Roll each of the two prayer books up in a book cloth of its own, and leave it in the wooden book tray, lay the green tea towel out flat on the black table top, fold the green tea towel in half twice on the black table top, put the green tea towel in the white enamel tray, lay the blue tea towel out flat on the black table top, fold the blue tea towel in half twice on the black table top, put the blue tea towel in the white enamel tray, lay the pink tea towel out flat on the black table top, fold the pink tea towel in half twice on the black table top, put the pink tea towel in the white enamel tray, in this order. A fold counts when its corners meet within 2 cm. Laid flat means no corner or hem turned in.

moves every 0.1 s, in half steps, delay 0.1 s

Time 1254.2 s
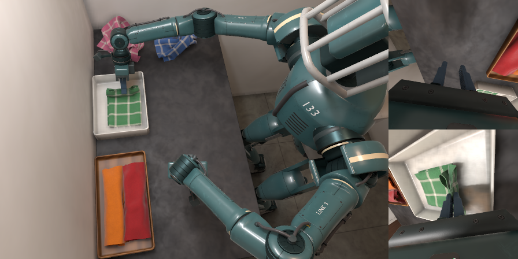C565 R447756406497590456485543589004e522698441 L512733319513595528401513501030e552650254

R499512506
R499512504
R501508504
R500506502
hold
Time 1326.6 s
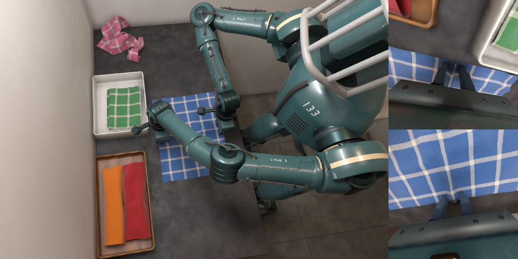C565 R540764371499600500480500598023e521693441 L486765361501600500481500598023e531682309

hold
hold
R500506502500502500495 L502508498500500498495
hold
hold
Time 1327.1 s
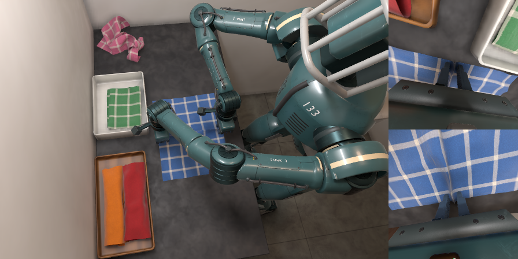C565 R540764371499600500480500598018e521693441 L486765361501600500481500598019e531682309

hold
R500506502500500498494 L500508500500500498494
hold
L502508500
hold
R498506502500500500497 L502510500500500500497
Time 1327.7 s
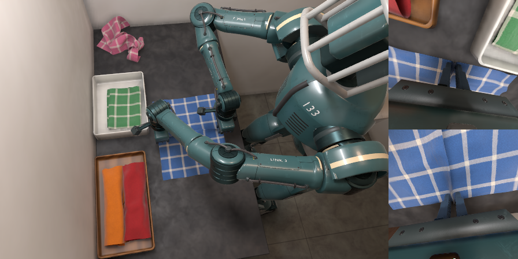C565 R540764371499600499480501598012e521693442 L486765361501600500481500598013e532682309

R498508502500500500497 L502508500500500500505
hold
R500506502502500500500
hold
hold
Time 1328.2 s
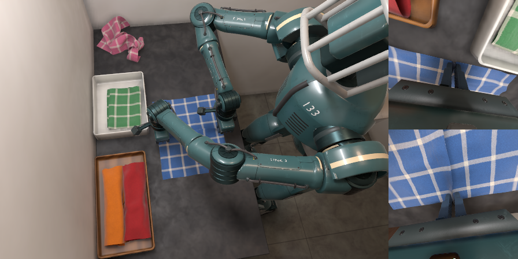C565 R540764371499600500480500598009e521693441 L486765361501600500481500598008e531682309

hold
hold
R498506500500500500495 L502508498500500498490
R498506500500500500495
R500506502
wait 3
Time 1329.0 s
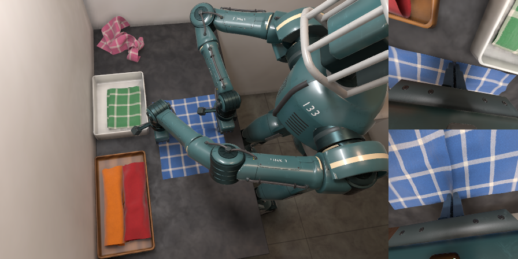C565 R540764371499600499480500598002e521694441 L486765361501600500481500598003e532682309

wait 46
R500504502502502500500 L502506500
R500500502502506500500 L502504500498502498500
R498496502 L500500500
R500492500 L500494500
R500486500 L502488498
R500482500500500502500 L500482498502500498500
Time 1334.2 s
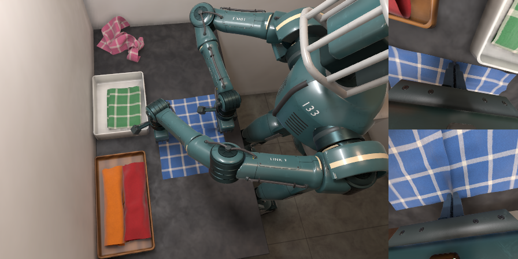C565 R540762371499600500483500598002e521693441 L486764361502600500482501598003e531681309

R498478500 L500478500
R500476500 L500474500
R500472500500500502500 L500470498
R500468500 L500468498
R500464500500498502500 L500466498500498498500
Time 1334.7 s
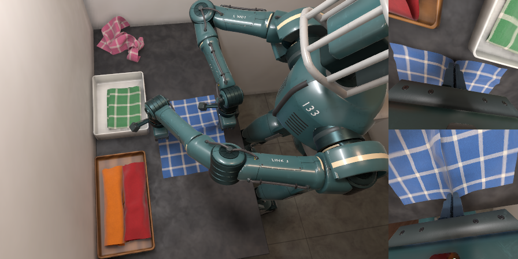C565 R540754371497600500482499598002e520689442 L486756361503600500482500598003e531677307

R500464500498498502500 L500464498
R500464500 L500462498
R498464500 L502464500
R498466500e497472496 L500464500
R500466500500498502500 L500466498
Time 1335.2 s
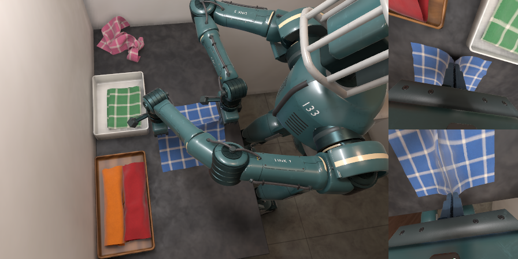C565 R540745371496600499482500598002e519683442 L486747360504600500481501598003e531671305

R500466500 L499464496500498500500
R498464500 L499464496
R498462500500498500500 L499462496500496498500
R498460500500496500500 L501460496
R498460502500496500500 L499460494500496500500
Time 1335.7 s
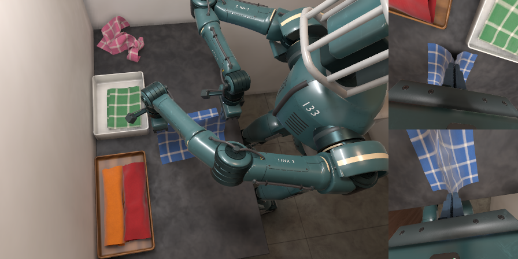C565 R540735371495600499479500598002e519677443 L486736359504600500479501598003e532665303

R498460502500496500500 L501458494500496500500
R498460502500496500500 L501460494500494500500
R496462503502494498500 L501462492500494500500
R496466503502494498500 L501468492500494500500
R498472502500494500500 L501470492500494500500
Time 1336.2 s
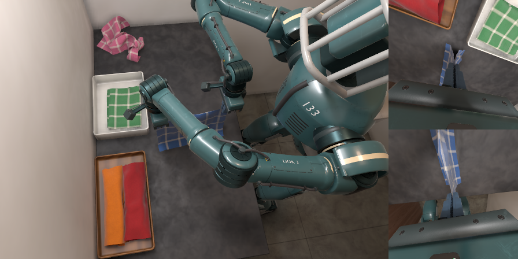C565 R539723372496600499474499597002e520671444 L486725357504600500473501596003e533659301

R499478504500492500500 L501476492500494500500
R497484506500492500500 L503482490500492500500
R495488509500490500500 L505490489500490500500
R497492510498488500500 L504494487500488500500
R498494512498484500500 L506494483498484500500
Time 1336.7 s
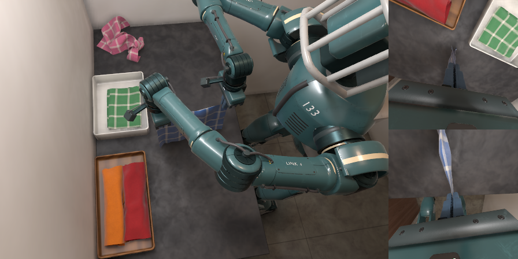C565 R539720374496600498466500594002e521669447 L487722354504600501466501594003e533656297

R496494515498482498500 L509494481498480498500
R495494519498478498500 L513494480498478498500
R493496521496476499500 L515496478498476498500
R493496521496474499500 L519496477495472497500
R491496521497472496500 L521494477495470497500
